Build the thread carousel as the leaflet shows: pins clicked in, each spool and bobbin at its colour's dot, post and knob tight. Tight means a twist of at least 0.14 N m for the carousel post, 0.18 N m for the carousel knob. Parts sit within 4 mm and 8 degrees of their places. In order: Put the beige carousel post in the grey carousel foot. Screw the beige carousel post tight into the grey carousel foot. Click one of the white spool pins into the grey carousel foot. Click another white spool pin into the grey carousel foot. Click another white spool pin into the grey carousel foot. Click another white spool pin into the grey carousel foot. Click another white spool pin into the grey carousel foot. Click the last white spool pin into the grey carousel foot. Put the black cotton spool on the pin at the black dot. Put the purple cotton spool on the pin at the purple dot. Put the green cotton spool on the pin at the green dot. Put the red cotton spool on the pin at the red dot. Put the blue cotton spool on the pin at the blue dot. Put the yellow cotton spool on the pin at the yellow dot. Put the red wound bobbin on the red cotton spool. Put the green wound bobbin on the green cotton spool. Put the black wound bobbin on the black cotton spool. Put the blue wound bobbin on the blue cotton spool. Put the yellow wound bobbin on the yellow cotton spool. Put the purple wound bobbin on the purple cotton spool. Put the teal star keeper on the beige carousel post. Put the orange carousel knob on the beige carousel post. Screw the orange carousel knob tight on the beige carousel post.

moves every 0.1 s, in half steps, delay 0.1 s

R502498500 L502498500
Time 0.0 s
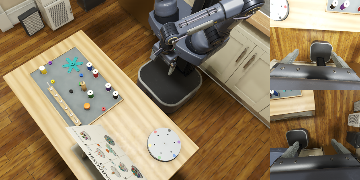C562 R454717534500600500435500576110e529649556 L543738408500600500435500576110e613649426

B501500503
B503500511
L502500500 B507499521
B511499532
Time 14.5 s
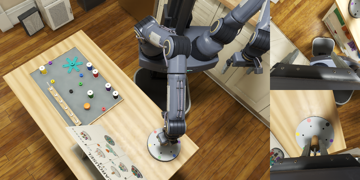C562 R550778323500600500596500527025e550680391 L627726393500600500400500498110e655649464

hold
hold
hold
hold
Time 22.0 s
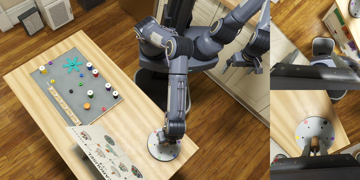C562 R551779323500600500597500523031e550680391 L627726393500600500400500498110e655649464

hold
hold
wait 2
R500500502500454500500
R500500502500408500500
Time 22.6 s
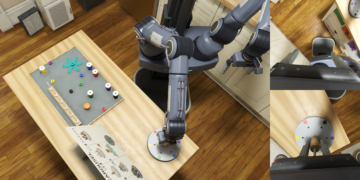C562 R551779323500600500597500526035e549680391 L627726393500600500400500498110e655649464

R498498502500388500500
R498498502500388500500
R500498500500388500500
R500498500500384500500
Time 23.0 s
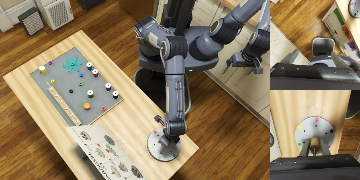C562 R551779323500600500549500587035e543679389 L627726393500600500400500498110e655649464

R500498502500386498500
R498498502500388498500
R498498502500386500500
R500498502500386500500
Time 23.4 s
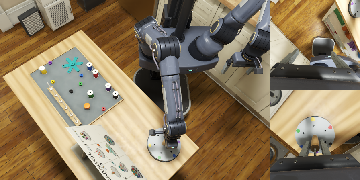C562 R551779323500600500469500595035e535679388 L627726393500600500400500498110e655649464

R500498502500386500500
R498498502500384500500
R498500502500386500500
R500500502500386500500
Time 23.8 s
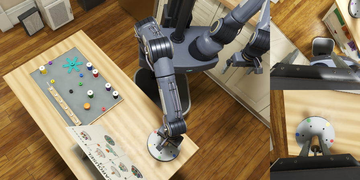C562 R551779323500600500409500541035e529680387 L627726393500600500400500498110e655649464

R500498502500388500500
R499498504500390500500
R499498504500390500500
R500500502500386500500
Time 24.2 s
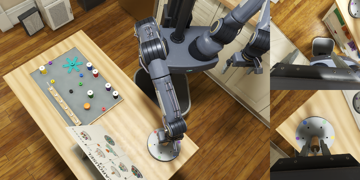C562 R551779324500600500408500462035e522681386 L627726393500600500400500498110e655649464

R500500500500386500500
R500500502500388500500
R500498502500386500500
R498498502500388500500
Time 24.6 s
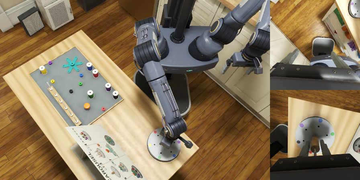C562 R551779323500600500465500406035e517684384 L627726393500600500400500498110e655649464

R498498502500386500500
R500498502500386500500
R502498502500384500500
R500500502500392500500
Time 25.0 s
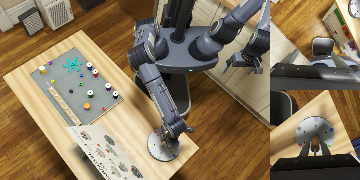C562 R551779323500600500545500410035e512687383 L627726393500600500400500498110e655649464

R500498502500430500500
hold
R500498502500496500500
R498500502500500500465
